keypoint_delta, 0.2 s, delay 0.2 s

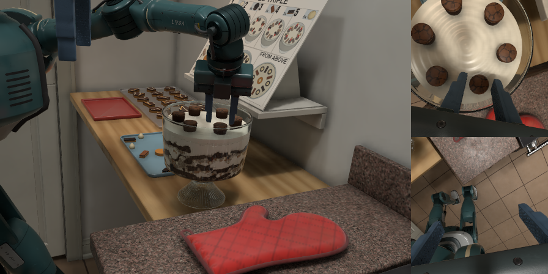R -171 92 582, 0 100 1, 10 1 -99, 110. L 49 263 838, 3 93 37, 100 0 -7, 36. Camera 487, 2 35 94, 100 -7 0

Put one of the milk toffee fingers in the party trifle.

R500500500 L487468549508502491500502500
